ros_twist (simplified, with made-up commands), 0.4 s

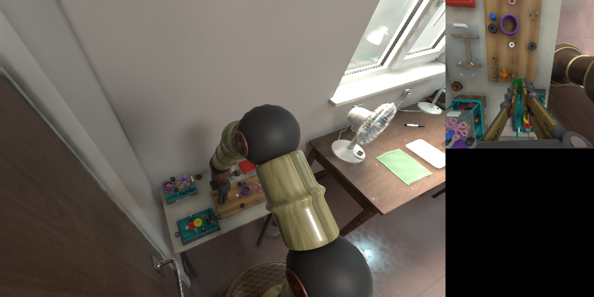R 507 105 113, 0 -1 -100, -95 -31 0, 11. Camera 55 179 978, 66 -12 -74, -17 -99 0

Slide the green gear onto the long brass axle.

twist: {linear: {x: -0.105, y: 0.167, z: 0.047}, angular: {x: 0.00, y: 0.00, z: 0.00}}
gripper: {position: 0.000}
